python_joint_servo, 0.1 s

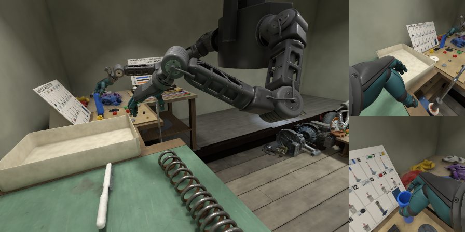R joints 54 38 -33 49 29 -45 77, 785 -506 962, 53 30 -79, 49 -87 0, 29, tips 15 15 125, 15 76 126, 6 43 74, -10 40 66. L joints 31 27 -17 99 59 -79 16, 579 145 1001, -16 -47 -87, -94 34 0, 84, tips 15 3 124, 21 -96 126, 4 -96 126, -12 -97 122. Torso joints 373. Base. Camera 703 733 1182, -33 -88 -35, -92 38 -7
right.servo_j([0.934, 0.660, -0.583, 0.863, 0.514, -0.786, 1.347])
right.gripper.move(0.029)
right.move_thumb(0.015, 0.015, 0.125)
right.move_index(0.015, 0.076, 0.126)
right.move_middle(0.006, 0.043, 0.074)
right.move_ring(-0.010, 0.040, 0.066)
left.servo_j([0.541, 0.467, -0.295, 1.729, 1.028, -1.374, 0.286])
left.gripper.move(0.084)
left.move_thumb(0.015, 0.003, 0.124)
left.move_index(0.021, -0.096, 0.126)
left.move_middle(0.004, -0.096, 0.126)
left.move_ring(-0.012, -0.097, 0.122)
torso.move(0.373)
base.move(0.000, 0.000, 0.000)

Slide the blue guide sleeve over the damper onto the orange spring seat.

right.gripper.move(0.012)
right.move_thumb(0.015, 0.018, 0.125)
right.move_index(0.015, 0.070, 0.125)
right.move_middle(0.006, 0.043, 0.075)
right.move_ring(-0.010, 0.040, 0.065)
left.move_index(0.021, -0.097, 0.126)
